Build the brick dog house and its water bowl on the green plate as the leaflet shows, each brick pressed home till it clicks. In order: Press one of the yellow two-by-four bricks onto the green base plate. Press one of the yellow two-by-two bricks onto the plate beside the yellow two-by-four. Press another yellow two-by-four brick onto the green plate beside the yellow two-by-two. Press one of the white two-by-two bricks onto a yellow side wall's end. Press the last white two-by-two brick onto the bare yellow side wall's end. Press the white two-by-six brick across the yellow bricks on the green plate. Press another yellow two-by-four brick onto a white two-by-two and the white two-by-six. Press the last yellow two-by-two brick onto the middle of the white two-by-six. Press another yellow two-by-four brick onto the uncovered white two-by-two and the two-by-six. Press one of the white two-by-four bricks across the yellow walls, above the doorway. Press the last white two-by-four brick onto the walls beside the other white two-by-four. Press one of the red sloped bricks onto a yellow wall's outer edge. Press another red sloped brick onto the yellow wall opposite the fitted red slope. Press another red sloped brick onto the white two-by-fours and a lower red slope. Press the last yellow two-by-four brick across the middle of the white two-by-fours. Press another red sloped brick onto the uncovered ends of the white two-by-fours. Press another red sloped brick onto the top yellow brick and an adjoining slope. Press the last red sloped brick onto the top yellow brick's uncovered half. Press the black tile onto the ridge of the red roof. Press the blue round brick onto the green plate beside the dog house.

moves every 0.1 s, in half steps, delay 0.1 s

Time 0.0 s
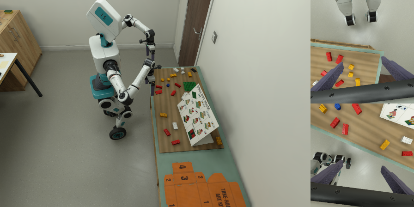C551 R494775509500600500535500406128e454741455 L494777607500600500465500594128e445711664

hold
R500494500 L500496500
R500482500e500482500 L500482500e500482500
R500466500e498464500 L500464500e500464500
R500454500e502458500 L500452500e500456500
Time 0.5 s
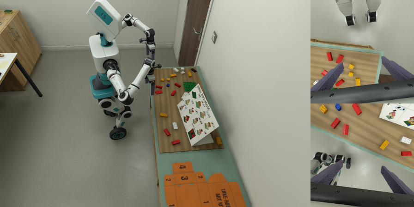C551 R494771509500600500535500406128e455737455 L494772607500600500465500594128e445707664

R500448500e502456500 L500448500e498454498
R500454500e500456500 L500454500e498456500
R500460500e498460500 L500462500e500460500
R500462500e498462500 L500462500e500462500
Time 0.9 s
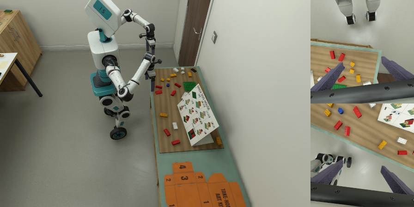C551 R494761509500600500535500406128e455728455 L494762608500600500465500594128e444697664

R500466500e500464500 L500466500e502464500
R500480500e495468497 L500480500e502470502
L500494500e502486502
hold
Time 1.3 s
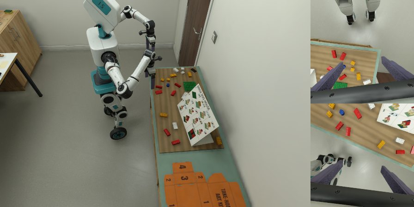C551 R494756509500600500535500406128e454721454 L494757607500600500465500594128e445691664

hold
R500498500
hold
B501500498
B502500490
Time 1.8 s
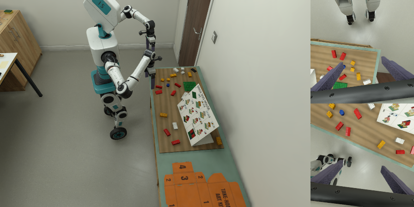C551 R494756509500600500535500406128e454722454 L494757607500600500465500594128e445692664

B505500480
L500500498 B508500469
R500500498 B510500459
B512499450
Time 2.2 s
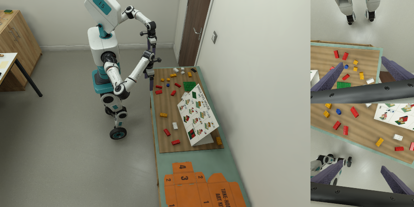C551 R492756504500600500529500404128e449722452 L497757602500600500471500596128e452692662

R498500498 L500500498 B514499443
B516499436
B518499430
B519499426
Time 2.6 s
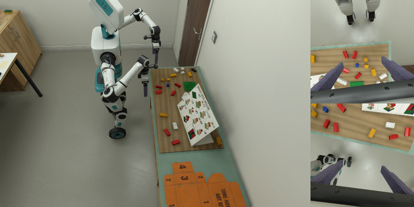C551 R484756488500600500512500401128e432721444 L506757584500600500487500599128e471692651

B519499424
R498500500 B519498422
B519498422
B519499424
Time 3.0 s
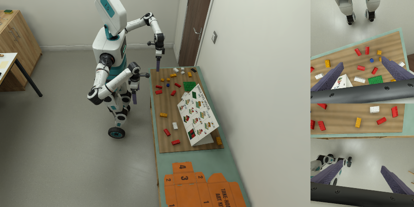C551 R469756470500600500489500401128e408721440 L513757558500600500511500599128e494692631

B518499428
B517499432
B515499437
B514499444
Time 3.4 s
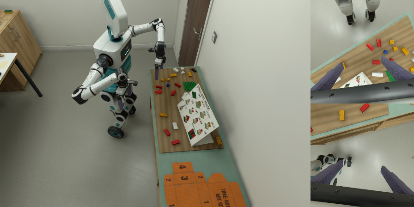C551 R448756456500600500465500406128e379721442 L513757530500600500535500594128e515692602

B512499453
R502500500 B509500463
B507500472
B504500482
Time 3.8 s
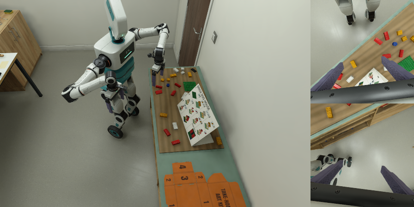C551 R437756450500600500453500412128e369721444 L511757516500600500547500588128e520692590

R502500500 L500500502 B502500491
L502500502 B502500490
B505500476
L498500498 B508500458
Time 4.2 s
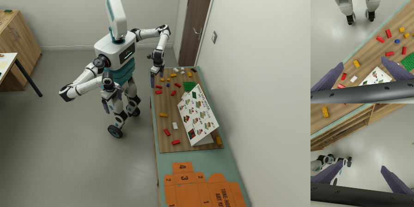C551 R432756449500600500449500414128e363721447 L509757511500600500551500586128e523692583

R498500498 B511500445
B512499440
R498500500 B511499444
B509500454
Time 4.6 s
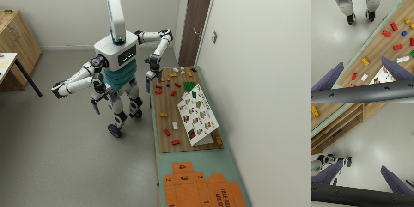C551 R415756445500600500435500424128e346721455 L501757493500600500565500576128e527692562

R500500502 B506500470
hold
R504498501 L504500503
hold
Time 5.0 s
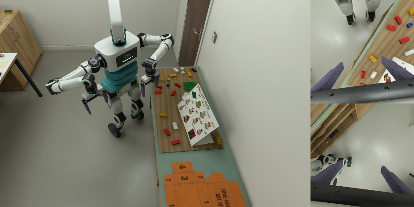C551 R407756445500600500429500429128e340721459 L496757486500600500570500571128e527692555

hold
hold
hold
hold
L513526498500494500460
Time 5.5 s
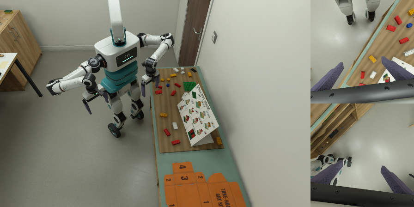C551 R407756445500600500430500429128e341722458 L497757487500600500570500571128e527692556

L525556497500486500460
L538582495500478500460
L544596495500474500500
L546604495500474500460
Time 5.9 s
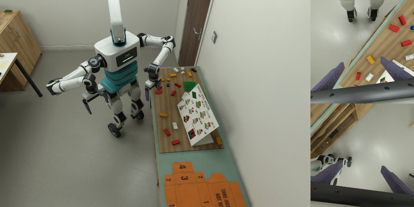C551 R407756445500600500430500429128e341722458 L503771486500600500561500579111e530697556

L546604495498474500460
L546604495498472500465e513546498
L548604494500472500500
L548602494500474500500
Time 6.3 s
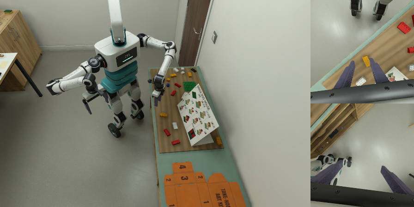C551 R407756445500600500430500429128e341722458 L513794485500600500543500590050e534708555

L546602495498474500500
L544602495498474500500
L540598496500476500500
L529576496500482498500
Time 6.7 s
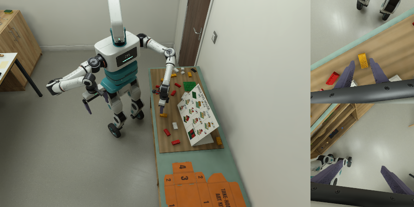C551 R407756445500600500430500429128e341722458 L525820484499600500522500598050e534725553

L515548497498490498500
L506522499
L502506500
hold
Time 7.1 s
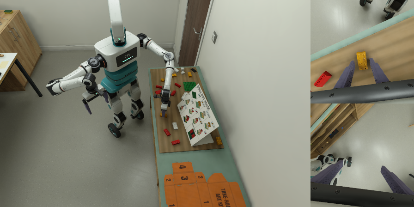C551 R407756445500600500430500429128e341722458 L527826483500600500517500598050e533730552

hold
L500512500
L500522500
L498524500
L500518498500500500460
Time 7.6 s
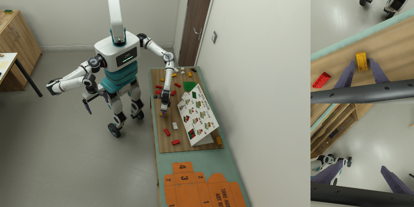C551 R407756445500600500430500429128e341722458 L527829484500600500517500598050e532731552

L500512500500500500460
L500506500500500500460
hold
hold
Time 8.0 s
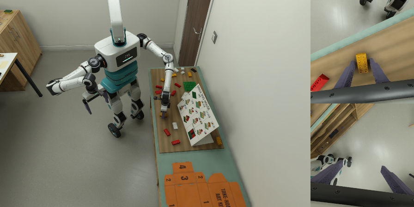C551 R407756445500600500430500429128e341722458 L527832483500600500517500598042e532733551

L500498500500500500469
hold
hold
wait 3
L504472511
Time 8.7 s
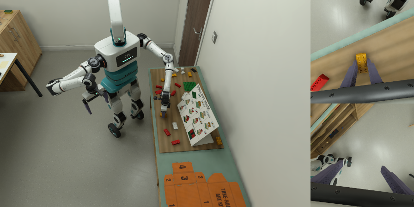C551 R407756445500600500430500429128e341722458 L527832483500600500517500598030e532733551

L511448527500498500500
L528452561500496500500
L543474597502494500500e560458586
L552490615502492502500e557466600
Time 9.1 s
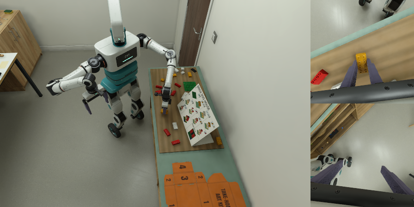C551 R407756445500600500430500429128e341722458 L530824490501600499516500599030e538726559

L552498617502492502500e547474599
L552502617502494500500
L552502615502494500500
L559500612502492500500
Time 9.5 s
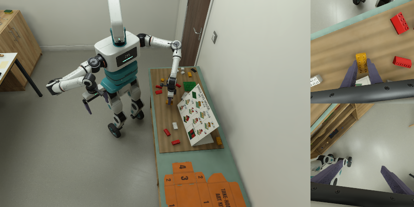C551 R407756445500600500430500429128e341722458 L541822516500600499511501599030e550720582

L566502605502492500500
L580502596502494500500
L593500584500494500500e499498573
L601502576500492500500
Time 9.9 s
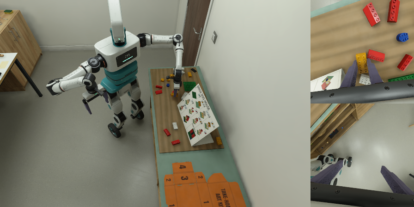C551 R407756445500600500430500429128e341722458 L559823541500600500505500600030e553719609

L606502569502492498500
L607502565502494498500
L607502565500494498500
L607504565500492498500
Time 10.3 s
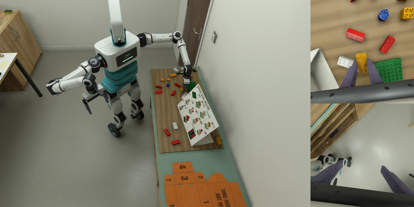C551 R407756445500600500430500429128e341721458 L580823554499600500500500600030e552721615

L600508559500494500500
L571518543500496500500
L540524523
L517520508501500496500
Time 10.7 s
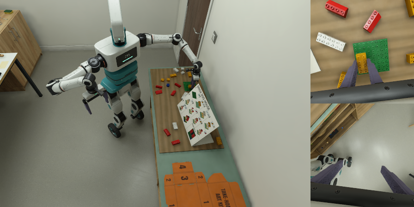C551 R408756445500600500430500429128e341721458 L601826568499600500495500600030e552726614

L504512501
hold
hold
hold
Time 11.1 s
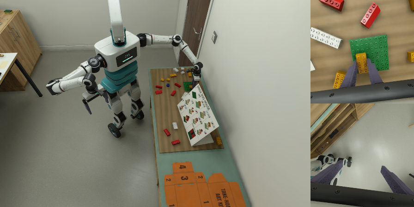C551 R407756445500600500430500429128e341721458 L602828568500600500495500600030e552727613

L500502500
L500506498
L498506498
L498504498
hold
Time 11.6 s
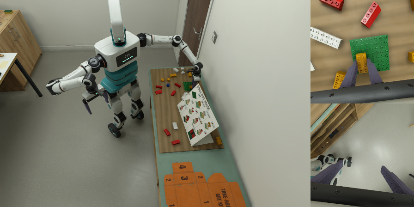C551 R407756445500600500430500429128e341721458 L602829568500600500495500600030e552728613

L500504500
L500512500e502500490
L500522500
L500530500
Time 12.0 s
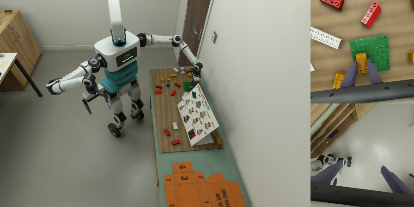C551 R407756445500600500430500429128e341722458 L602830568500600500495500600030e552727612

L500538500
L500536500
hold
hold
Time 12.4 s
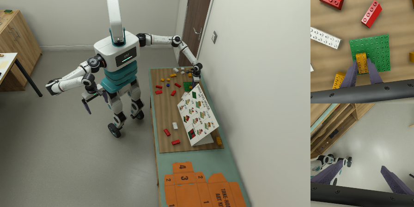C551 R407756445501600500430500429128e341722458 L602830568501600500495500600030e552728611

L500518500
L500504500500500502513
L500502500
hold
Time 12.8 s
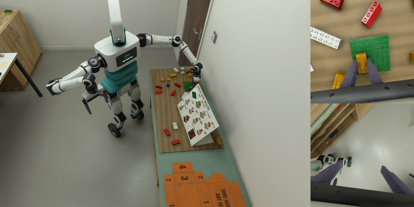C551 R407756445500600500430500429128e341722458 L602830568500600500495500600030e552728612

hold
hold
hold
L500494500
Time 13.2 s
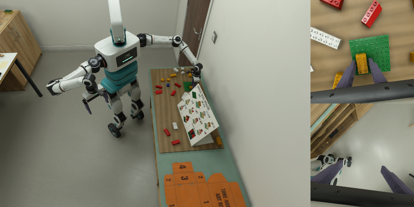C551 R408756445500600500430500429128e341722458 L602831568500600500495500600043e552728612

L498468500
L491442504500496500506
L461436519500476500500
L428448534500454500500
